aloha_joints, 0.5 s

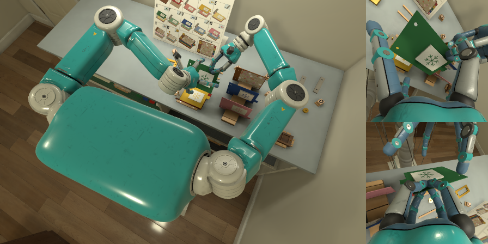R joints 75 38 -60 65 132 -101 18, 448 -114 205, -62 50 -60, 76 57 -30, 1, tips 0 -6 123, 7 0 123, 0 8 122, -8 0 123. L joints 97 17 -78 115 -129 95 112, 392 -64 209, 66 -14 -74, 74 -6 67, 124, tips 0 69 123, 93 0 111, 0 -69 123, -95 0 110. Torso joints 436. Base. Camera -13 -217 845, 29 19 -94, 39 -92 -6
[1.692, 0.293, -1.359, 2.014, -2.246, 1.662, 1.946, 0.98, 0.000, 0.069, 0.123, 0.093, 0.000, 0.111, 0.000, -0.069, 0.123, -0.095, 0.000, 0.110, 1.306, 0.668, -1.048, 1.135, 2.297, -1.765, 0.308, 0.01, 0.000, -0.006, 0.123, 0.007, 0.000, 0.123, 0.000, 0.008, 0.122, -0.008, 0.000, 0.123, 0.436, 0.000, 0.000, 0.000]

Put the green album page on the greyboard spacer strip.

[1.672, 0.291, -1.394, 2.006, -2.305, 1.637, 1.953, 0.98, 0.000, 0.068, 0.123, 0.097, 0.000, 0.108, 0.000, -0.069, 0.123, -0.097, 0.000, 0.108, 1.306, 0.668, -1.048, 1.134, 2.297, -1.765, 0.308, 0.00, 0.001, 0.005, 0.116, -0.007, -0.001, 0.114, 0.002, -0.004, 0.115, 0.003, -0.001, 0.116, 0.436, 0.000, 0.000, 0.000]
